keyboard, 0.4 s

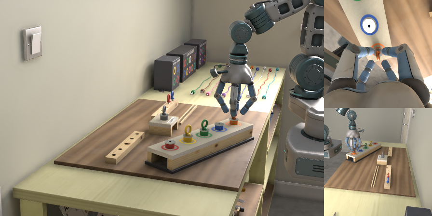R 259 492 1699, 0 100 0, 25 0 97, 37, tips 0 -28 157, 28 0 157, 0 28 157, -28 0 157. Base. Camera 614, 1 28 96, 100 -3 0

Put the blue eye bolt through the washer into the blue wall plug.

> a21 r24 w39 q4 x14 thumb 0 4 -1 index -4 0 -2 middle 0 -5 -2 ring 5 0 -2
